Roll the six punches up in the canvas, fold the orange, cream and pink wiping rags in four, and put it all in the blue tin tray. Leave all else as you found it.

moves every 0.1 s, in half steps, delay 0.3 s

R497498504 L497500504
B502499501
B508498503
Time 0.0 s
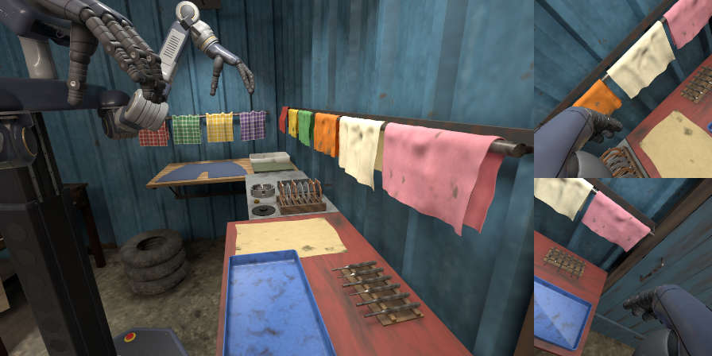C516 R454494339500600500600500495096t515488623i521606624m504606625r487607622l472604602e393506313 L476489456500600500400500505096t515512623i521394624m504394625r487393622l472396602e419500432

B516496505
B525495508
B532493510
B539491512
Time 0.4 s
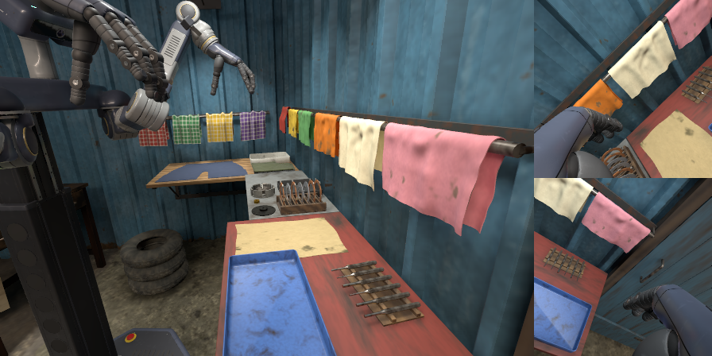C516 R455493340500600500600500496096t515488623i521606624m504606625r487607622l472604602e395506313 L477489457500600500400500505096t515512623i521394624m504394625r487393622l472396602e420500432

B544490514
B548489516
B551489517
B554488518
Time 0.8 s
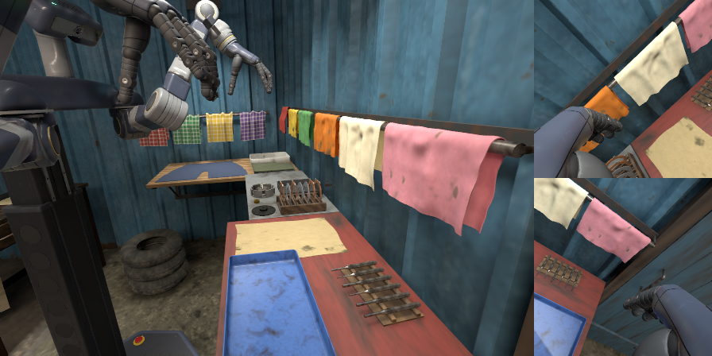C516 R474494339500600500600500499096t515488623i521606624m504606625r487607622l472604602e412506311 L492490457500600500400500501096t515512623i521394624m504394625r487393622l472396602e433501431

L497498504 B555488518
B554488518
B552489517
B549489516
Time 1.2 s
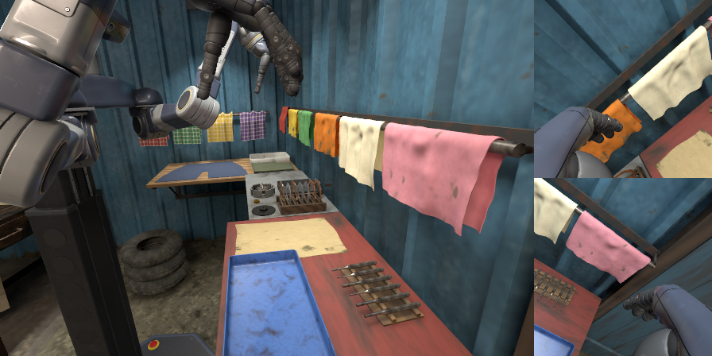C516 R502493340500600500600500504096t515488623i521606624m504606625r487607622l472604602e440506309 L513489458500600500400500496096t515512623i521394624m504394625r487393622l472396602e456501430

B545490515
B540491513
B534492511
B526494509
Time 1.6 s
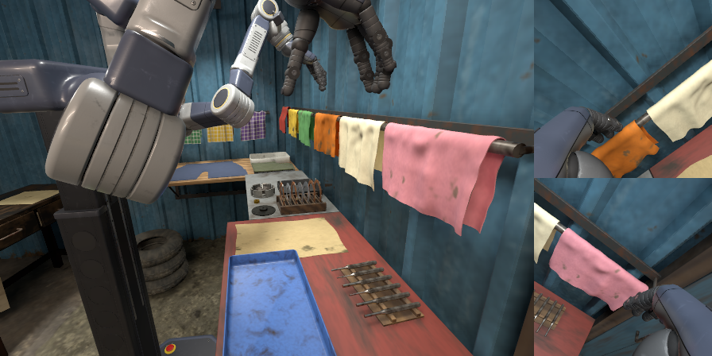C516 R529494342499600500600501509096t515488623i521606624m504606625r487607622l472604602e470505308 L535489461500600500400500491096t515512623i521394624m504394625r487393622l472396602e478500429

B518496506
B511497503
hold
hold
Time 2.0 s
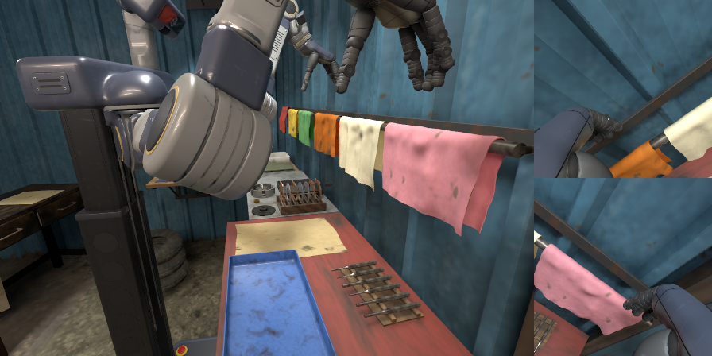C516 R547494345499600500599501513096t515488623i521606624m504606625r487607622l472604602e491505308 L548490464499600500401500488096t515512623i521394624m504394625r487393622l472396602e495500430

hold
hold
hold
hold
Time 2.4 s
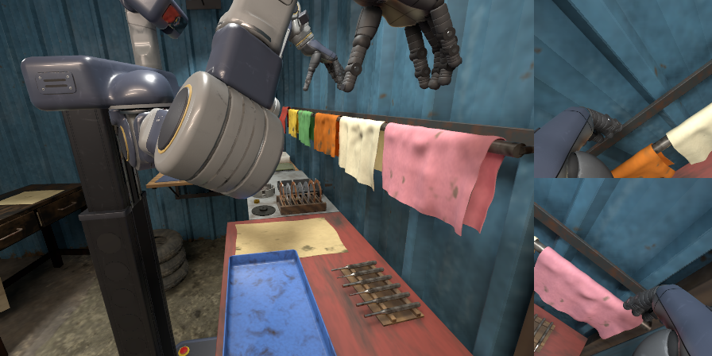C516 R546493344500600500599500513096t515488623i521606624m504606625r487607622l472604602e492505308 L548489463500600500401500488096t515512623i521394624m504394625r487393622l472396602e496500430

hold
hold
hold
hold
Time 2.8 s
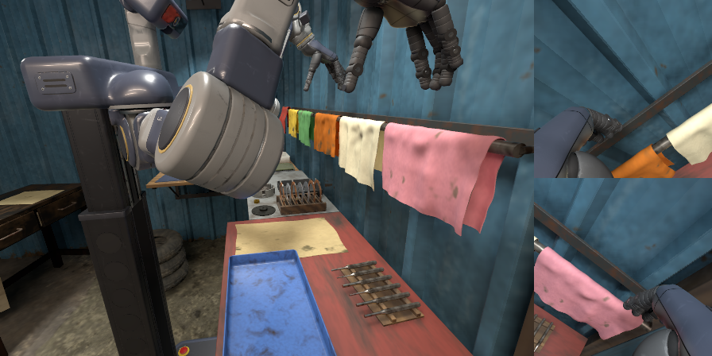C516 R547494345499600500599501513096t515488623i521606624m504606625r487607622l472604602e493506308 L549489464500600500401500487096t515512623i521394624m504394625r487393622l472396602e496500430

hold
Ri501500500r500495501
Rm501500500r500472499l501485506
Ri502500500m502500500r501440477l505454502
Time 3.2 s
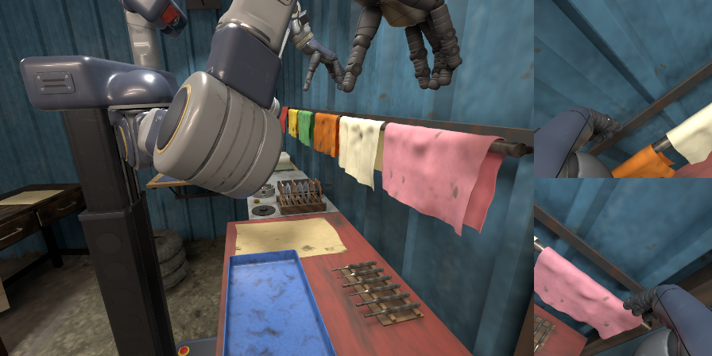C516 R547494345500600500599500513096t515488623i521606624m504606625r487607622l472604602e492505308 L548489464500600500401500487096t515512623i521394624m504394625r487393622l472396602e496500430

Rm502500500r502441452l507437478
Rr505466447l506452454
Rr503492468l504481457
Rr500499492l500500479
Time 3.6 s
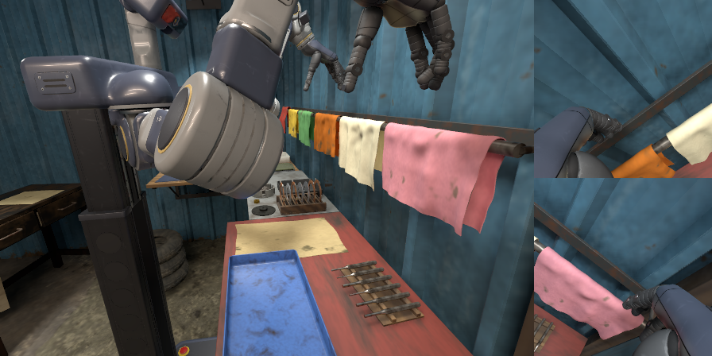C516 R547494345499600500599500513096t515488623i523605624m505606625r485559611l473572609e492505308 L548489464500600500401500487096t515512623i521394624m504394625r487393622l472396602e496500430

Rr500500498l501500496
R495502503t500501500m500499500r499500497l501500497
R491510502498498498500e489508492
R487522503499494496500i500496501e477516483
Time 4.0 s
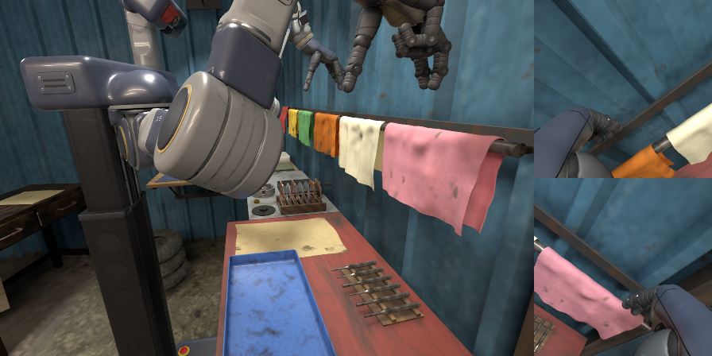C516 R547494345500600500599500513096t515488623i523606624m506606625r491539569l478539562e492505308 L548489464500600500401500487096t515512623i521394624m504394625r487393622l472396602e496500430

R478540506498490491500t500503501i501497501m500497500e457530471
R473556511496486489500t500506501i501495501m500495500e440538463
R472568517497480487500t500505501m500495500e426540465
R475576523498474487500t500506500i500495500m500495500e428546471
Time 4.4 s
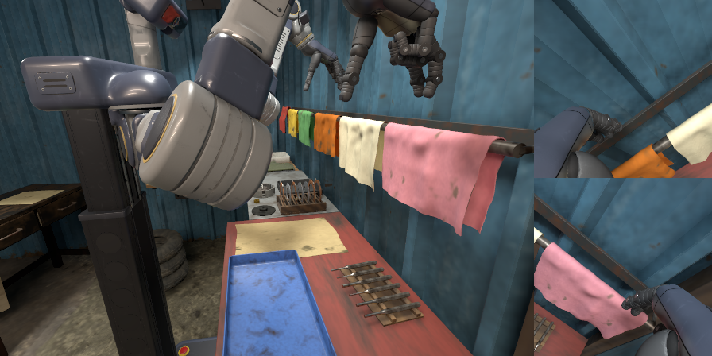C516 R546497345502600499599498516096t515489623i523603625m506605625r490540566l479539560e490507306 L548489464500600500401500487096t515512623i521394624m504394625r487393622l472396602e496500430

R478578526498472489500t500504500i500496500m500495500e450564486
R484576529498472491500t500509501e473578501
R488576530498472491500t500503500e482584511
R492572531498472491500t500504500i500496500m500495500e479580512
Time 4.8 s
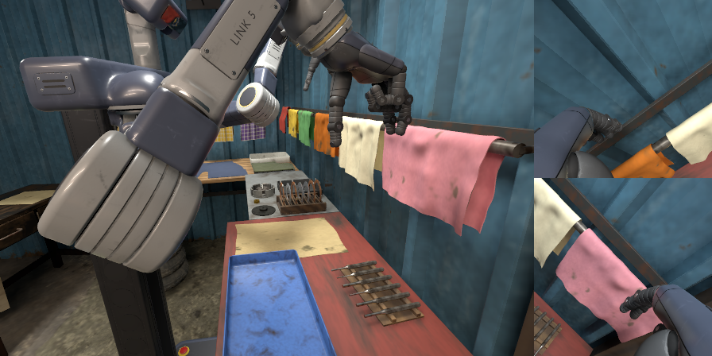C516 R541513349511599498594490532087t515496624i524598626m506599625r490540566l479539560e475516299 L548489463500600500401500488096t515512623i521394624m504394625r487393622l472396602e496500430

R491568533498472491500
R491564535497472493500t500504500i500496500m500495500
R492562537497472493500i500496500m500495500
R494562538497470493500t500504500i500496500m500495500
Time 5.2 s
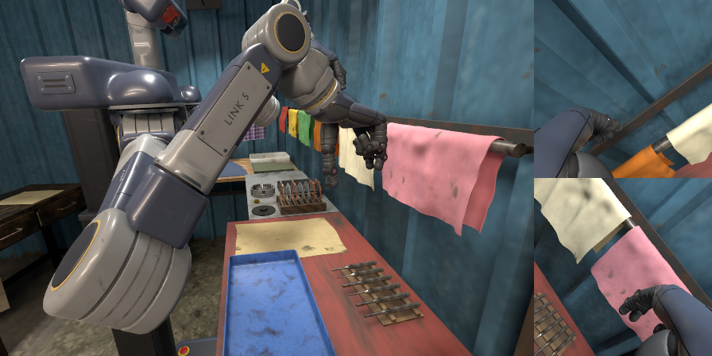C516 R539530355518598499584485551078t515502624i524594626m506594625r490540566l479539560e469533300 L549489464500600500401500488096t515512623i521394624m504394625r487393622l472396602e496500430

R494560538497470495500t500503500i500496500
R492558537495472495500t500504500i500496500m500496500e485542522
R492556539495472495500t500501500i499500500m500499500e485536522
R494554540497470495500t500511500i499495500m500494500r500501499l500500499e489538524
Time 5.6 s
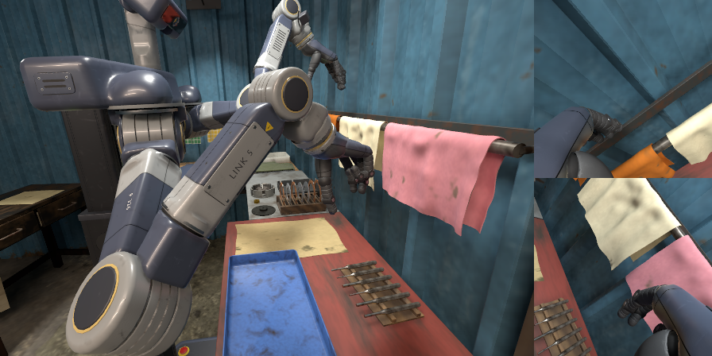C516 R538544363523597502570482569068t515505624i524589626m506588625r490540566l479539560e466548305 L548489464500600500401500487096t515512623i521394624m504394625r487393622l472396602e496500430

R494554540497470495500t500504500i500496500m500496500r500501500l500501500e491536525
R494554540497472495500t500510500i500494500m500494500r500500499l500500499e493532523
R496554538497472495500t500499500i501499500m500499500r500500501l500500501e495530524
R496552538497470495500t500502500i500495500m500496500e498526522
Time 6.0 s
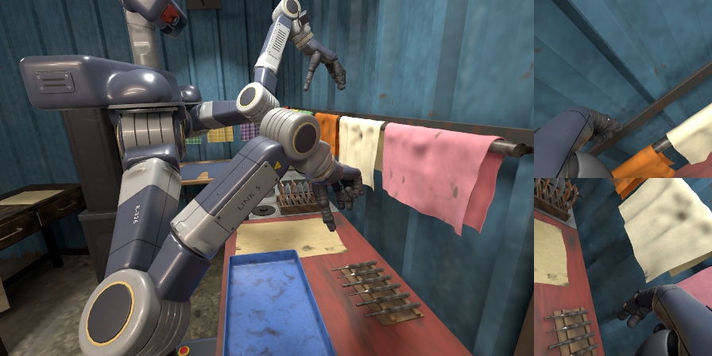C516 R538557371526597504552482583058t515512625i523585626m506584625r490540565l479539559e463557310 L548489464500600500401500487096t515512623i521394624m504394625r487393622l472396602e496500430

R496550538499470496500t500505499i500497499m500496499l501500500e500520518
R500550539499472496500t500501500i500499500m501498500l501500500
R507550538499472496500t500503500i500498500m500498500
R514548540499470496500t501513498i500492499m500493499r500500498l500500498
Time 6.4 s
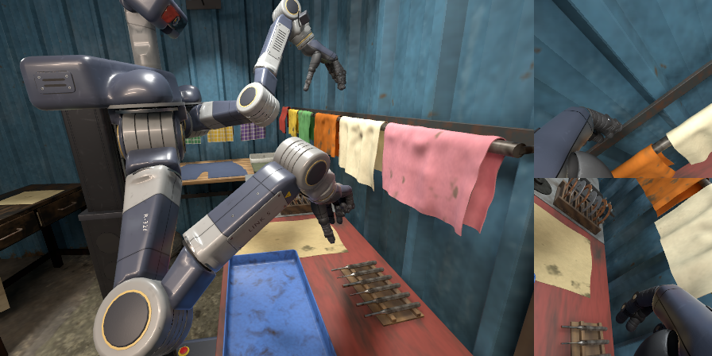C516 R537569380528596508532483593050t515515625i524580626m506580625r490540566l478539560e462563315 L548489464500600500401500487096t515512623i521394624m504394625r487393622l472396602e496500430

R520548541499470496500t500504500i500495500m500495500r500500501l499500500
R529548540498470498500t500503500i500496500m500496500r500500501l500500501
R536544542500470498500i500497501m500497501r500500501l500500501
R541540541500472498500t500502500i500496500m500496500
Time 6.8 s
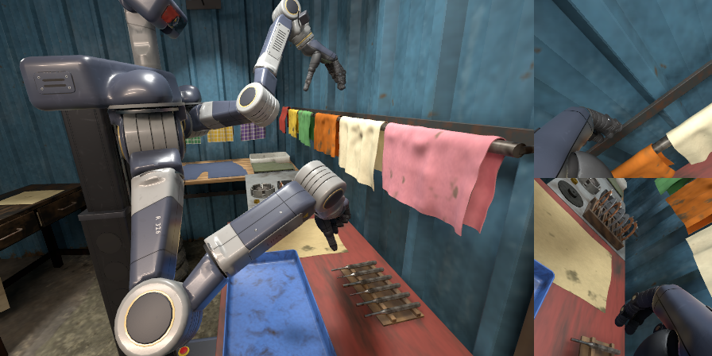C516 R540580388528595514510483598035t516524624i524575625m506574625r490540565l479539559e465566319 L548489464500600500401500487096t515512623i521394624m504394625r487393622l472396602e496500430

R540534537500476500500i500495500m500496500
R535526530500480500500t500509499i500496499m500496499r500500499l501500499
R524516521500486498500t499500500i500499500m500499500r500500499l501500500
R514506513502492498500t500506499i500496499m500497499
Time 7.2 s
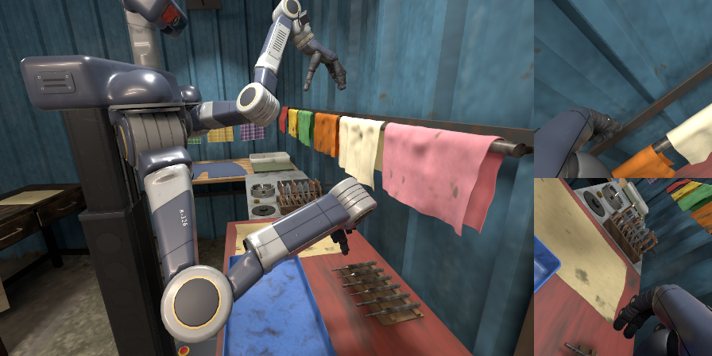C516 R548590397525595519488483598031t515524624i524571625m506570625r490540566l478539560e477565323 L549489464500600500401500487096t515512623i521394624m504394625r487393622l472396602e496500430

Rt502517495i499490498m500491497r500500498l500500498
Rt500501500i500500501m500499500r500500501l500500501
Rt499494501i500503501m500503501r500500501l500500501
R498500502t499488503l500500501
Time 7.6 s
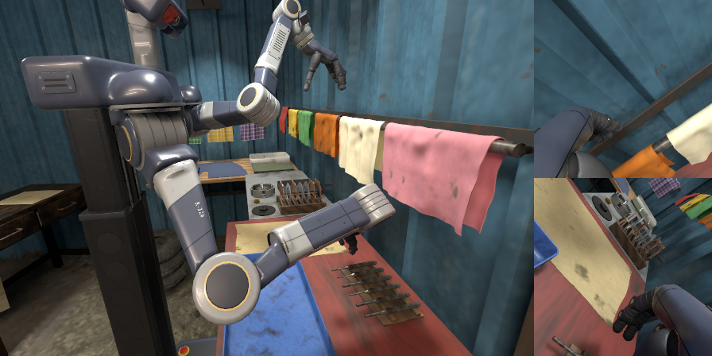C516 R554593401523595523479482596017t516533623i523564624m506564624r490540565l479539559e486563327 L548489464500600500401500487096t515512623i521394624m504394625r487393622l472396602e496500430

hold
Rm500501501
hold
R495498503
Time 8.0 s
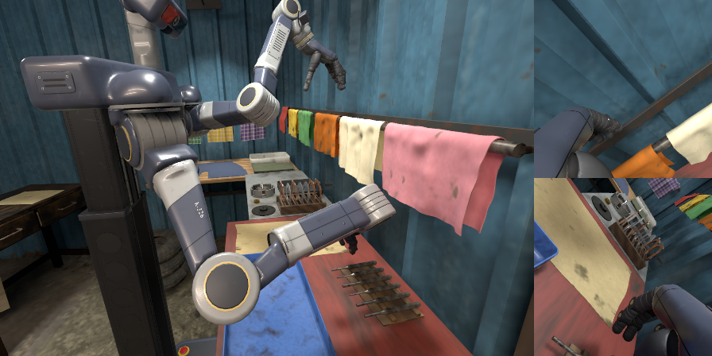C516 R554593401523594523479482596024t515528624i523567625m506567625r490540566l479539560e486563327 L548489464500600500401500487096t515512623i521394624m504394625r487393622l472396602e496500430

hold
hold
R502502502498500500500
R505506503m500499500
R513512505496500499500t500506499i500498500m500497499r500500499
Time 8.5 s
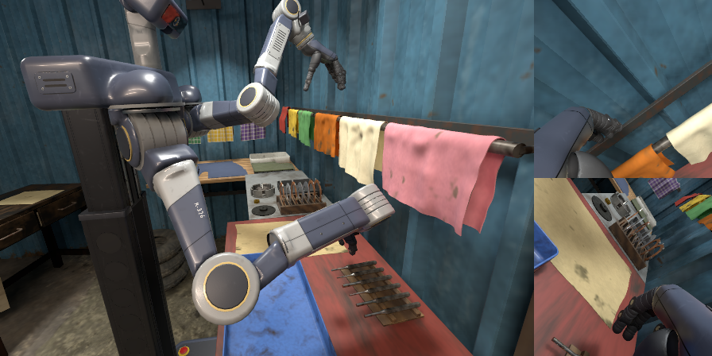C516 R553593401524594523479482596026t515526624i523567625m506568626r490540566l478539560e486563327 L548489464500600500401500487096t515512623i521394624m504394625r487393622l472396602e496500430

R521518508494500499500t500503500i500497500m500497500r500501500e525486505
R525522509492500498500t500508498i500497499m500496498r500500499
R525526509492498498500t501517495i499492498m500491497r500500497l501500497
R523532507t500501500i500499500m500499500r500499500l501500500
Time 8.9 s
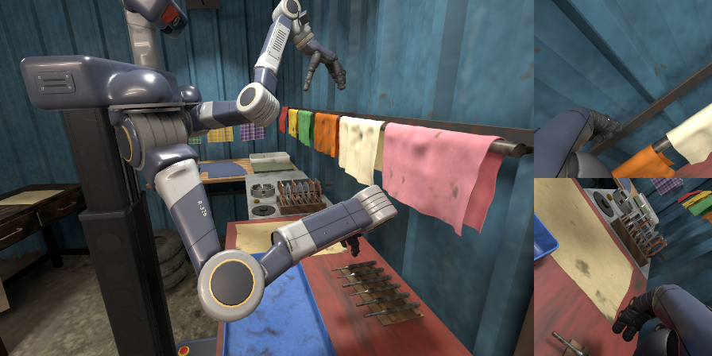C516 R556596402524595521479484596023t515529624i523566625m506566625r490540566l478539559e487562328 L548489464500600500401500487096t515512623i521394624m504394625r487393622l472396602e496500430

R517536506496500497500t501507498i500495499m500496499r500500499l500500499
R507534504t500495502i501502501m500502501r500500502l500500502
R504530503t499493502i501502501m500503501
R502522502
